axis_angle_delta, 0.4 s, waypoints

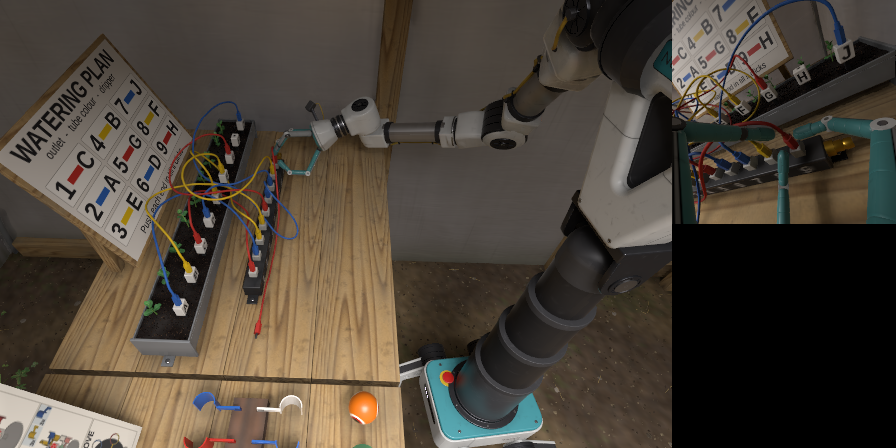R 561 -545 67, 93 11 -36, -27 -47 -84, 27, tips 0 -20 167, 18 10 167, -17 9 167. Base. Camera 473 331 786, -8 -65 -76, -99 11 1

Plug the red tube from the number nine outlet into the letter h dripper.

position: -5.1 -0.4 2.0; rotation: 0.33 -0.21 -0.92 6.6; gripper: 2.2; thumb: 0.0 0.2 0.0; index: -0.3 -0.1 0.0; middle: 0.3 0.0 -0.1
base: 0.0 0.0 0.0
